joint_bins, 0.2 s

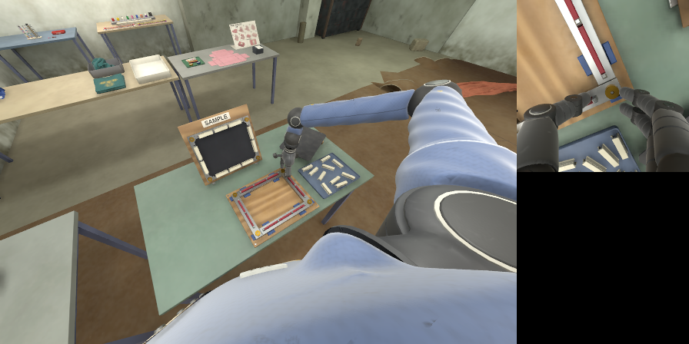R joints 76 61 -103 106 -67 -14 155, 637 -429 58, 1 0 -100, 93 -37 1, 49, tips 0 -32 176, 15 37 178, -15 41 178. Torso joints 914. Base. Camera 124 -39 872, 56 -23 -80, -39 -92 0

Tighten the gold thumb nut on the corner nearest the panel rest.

131 127 128 129 127 127 107 71 128 128 128 128 127 128 128 126 128 128 128 128 128
